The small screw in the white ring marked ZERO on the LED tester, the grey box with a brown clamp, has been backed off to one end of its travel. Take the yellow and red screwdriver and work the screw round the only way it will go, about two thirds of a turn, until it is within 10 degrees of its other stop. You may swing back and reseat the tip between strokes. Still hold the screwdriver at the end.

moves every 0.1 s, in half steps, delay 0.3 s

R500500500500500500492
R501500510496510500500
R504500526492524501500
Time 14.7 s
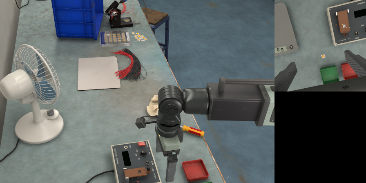C538 R526717433500600500479500598110e551650433

R508498545486538503500
R511496557482550504500
R513494563478558502500
R514492565478560502500
R514490565478560502500
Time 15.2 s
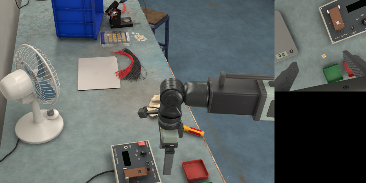C538 R528716441497600491505509599102e554650445

R516488565478560500500
R515488563478558500500
R515486563476558500500
R518484565476558500500
R518482565476556498500
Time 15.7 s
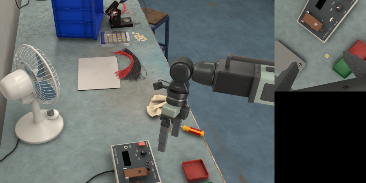C538 R531714458487596474555529578102e564650469

R518480565474556498500
R520478565474556498500
R522476566472556498500
R522476566472554500500
R524474568472556500500
